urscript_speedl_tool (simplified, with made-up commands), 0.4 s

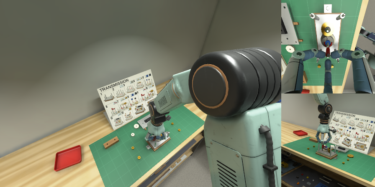R 79 646 356, 0 100 0, 9 0 -100, 17, tips 0 -17 133, 14 8 132, -14 8 133. Base. Camera 724, 0 66 75, 100 0 0

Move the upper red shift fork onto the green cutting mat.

speedl(in_tool([0.001, 0.001, 0.033, 0.00, 0.00, -0.01]), a=5)
rq_move(225)
set_thumb([0.000, 0.000, 0.000])
set_index([0.000, 0.000, 0.000])
set_middle([0.000, 0.000, 0.000])
set_base([0.000, 0.000, 0.000])
